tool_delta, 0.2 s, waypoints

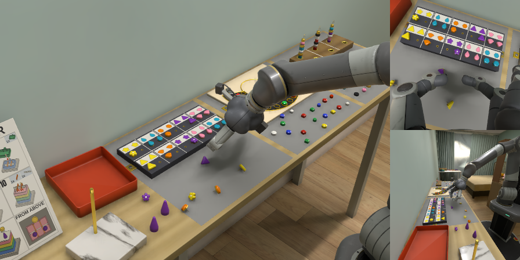R 105 866 1147, -43 85 30, 50 -5 86, 28, tips 0 -27 158, 30 124 157, 0 25 161, -30 125 157. Base. Camera 939, 3 59 81, 100 -5 0

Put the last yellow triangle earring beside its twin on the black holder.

R482499490514497476500t500500500i500500500m500500500r500501500 B500500500
